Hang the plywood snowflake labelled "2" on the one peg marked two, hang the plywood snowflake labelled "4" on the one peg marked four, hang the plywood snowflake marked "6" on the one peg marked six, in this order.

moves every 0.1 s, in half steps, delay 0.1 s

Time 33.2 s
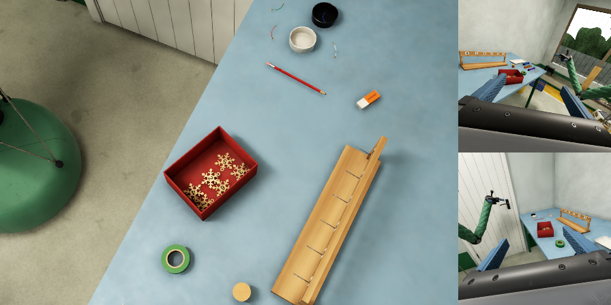C568 R394689267570507571571489431110e280771281 L450682449507507400401490493110e371779509

R497498500 L497496500
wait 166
L502504478505500507500
L510510456510498513491
L517516444515496520500
L518520443518494525480
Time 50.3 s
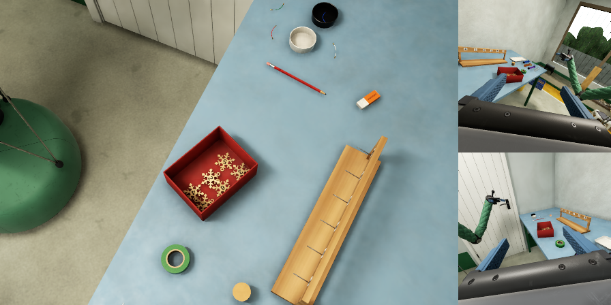C568 R394689267570507571571489431110e280771281 L451684444507511401401485492110e372778510

L518522440520494529500
R496496499 L519524436522492531489
L520526434523490529500e549464525
L519526436523488529490e552464519
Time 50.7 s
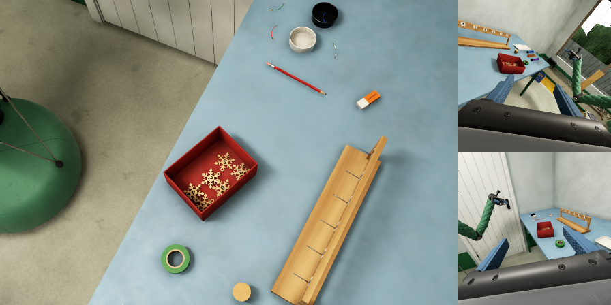C568 R394689267570507571571489431110e280771281 L456689431507526404407467485079e379771518

L519526436523486529500e556460517
L520526434523486529491e560456513
L522526435521486528500e563458505
L521526437521484528494e564458498
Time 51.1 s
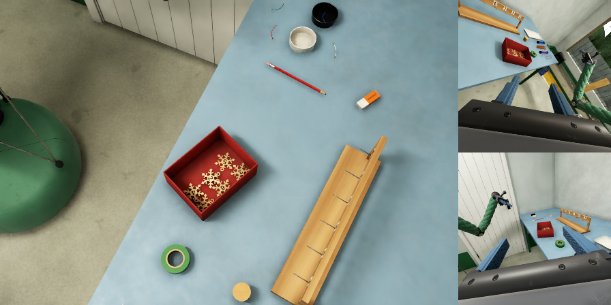C568 R394689267570507571571489431110e280771281 L460695417508543410417452470060e389763521

L521528437521482528500e567460490
L522526435522480526496e569460482
L520528434521480525500
L520526434522480523500
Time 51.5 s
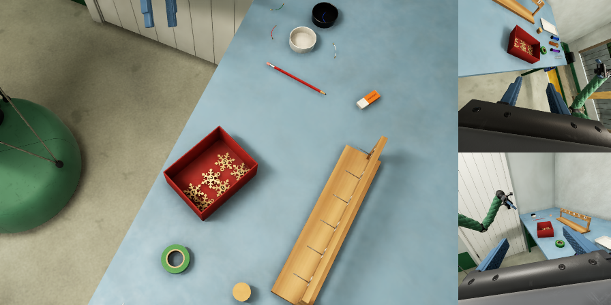C568 R394689267570507571571489431110e280771281 L465702404508558419433443453050e402755520

L521528437522478523500
L521526437522476523500
L521528437521476522500e559486432
L521526437520476519497e552490424
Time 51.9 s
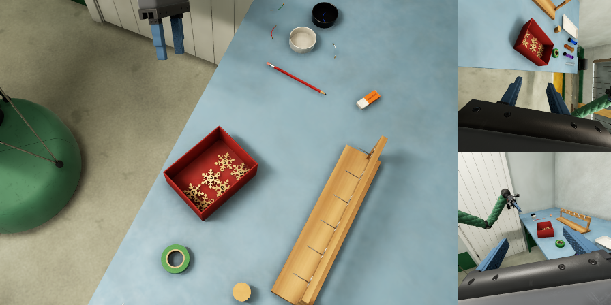C568 R394689267570507571571489431110e280771281 L470709390508572431452442434050e416748512

L521526437522476518500e549490421
L519526438522474518500e546488419
L518528437522472518500
L518526440521472515500e546476432
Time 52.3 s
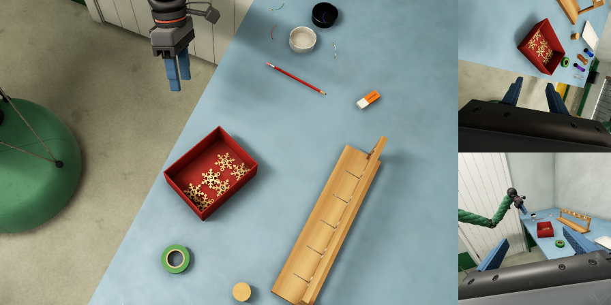C568 R394689267570507571571489431110e280771281 L475715377508583444473448419047e426746497

L519526438520472514500e555452452
L520526444521472512500e556440463
L520528444521470512500e550448448
R497498500 L519528446520470511500e546450444
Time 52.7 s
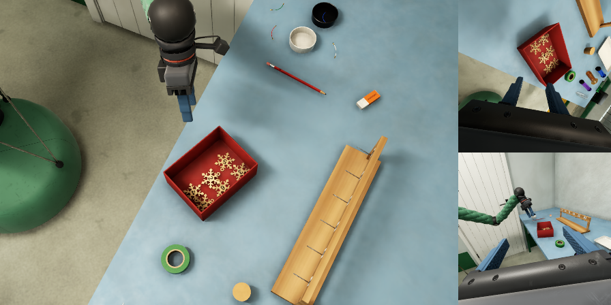C568 R394689267570507571571489431110e280771281 L480722364509591460496460408047e436737486

L517530444521470509500e546444444
L519528448522470508500e541450438
L518528450521470506500e535454433
L515530453519470505500e535450435
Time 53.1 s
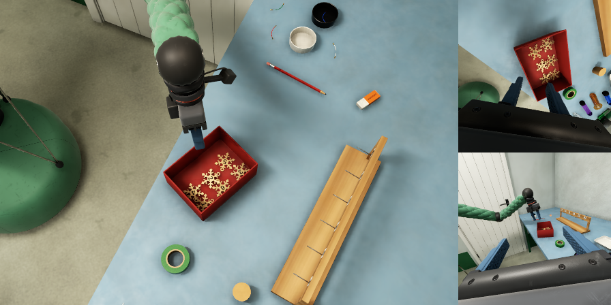C568 R394689267570507571571489431110e280771281 L484729352509597477519476405047e445726475

L514528457520470504500e532448439
L512530463519472502500e524458439
L510534469514476501500e516468446
L508540478513480500500e507486454
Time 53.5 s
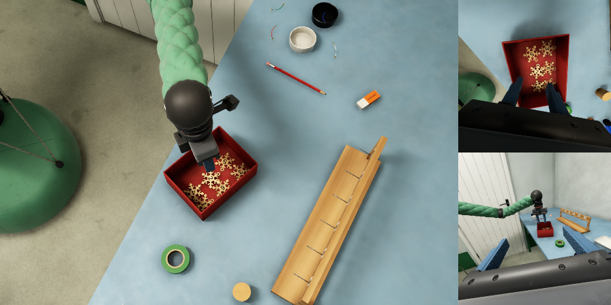C568 R394689267570507571571489431110e280771281 L488736343509599493540490409047e451716464

L505546491
L500544497503496500500
L499540502
L499528502
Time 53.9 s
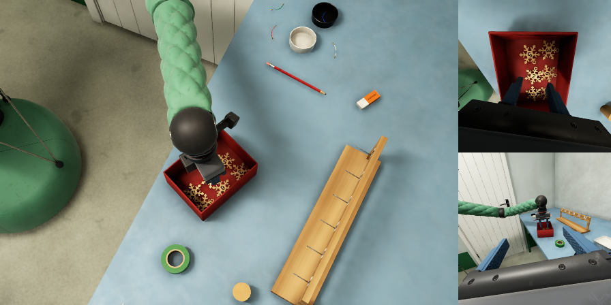C568 R394689267570507571571489431110e279771281 L489746340509600500549496413047e452716460

L499516502
hold
hold
hold
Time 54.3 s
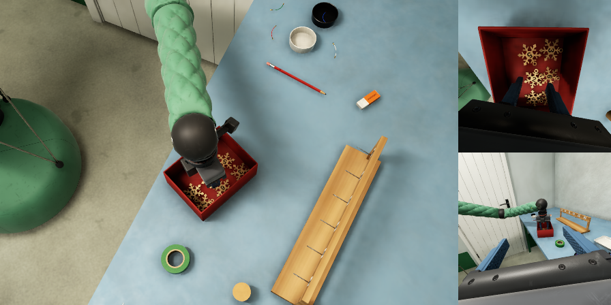C568 R394689267570507571571489431110e279771281 L489750340509600500549496413047e451717460

hold
hold
L497494503
hold
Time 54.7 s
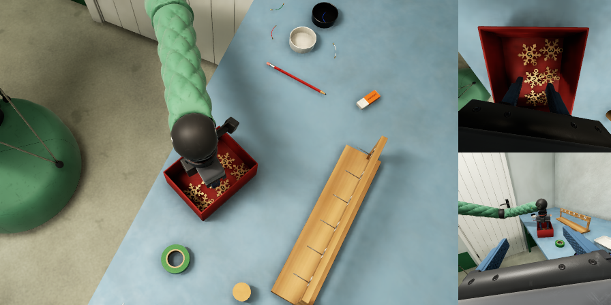C568 R394689267570507571571489431110e279771281 L489750340509600500549496413047e451717460

L497494503
hold
hold
hold
